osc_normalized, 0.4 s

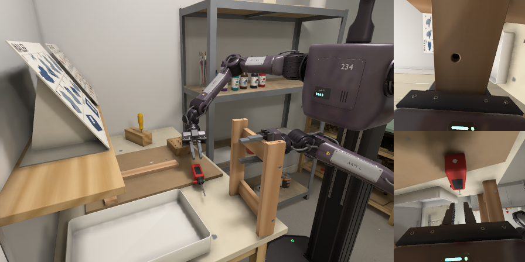R 508 -299 122, 23 80 -55, -96 28 0, 20. L 477 -30 259, 98 -19 -5, -4 3 -100, 59. Base. Camera 890 482 574, -41 -84 -36, -90 44 -1

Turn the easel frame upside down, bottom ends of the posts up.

[0.003, 0.000, 0.000, 0.000, 0.000, 0.000, 0.63, 0.012, 0.003, 0.040, -0.007, -0.006, 0.010, 0.10, 0.000, 0.000, 0.000]
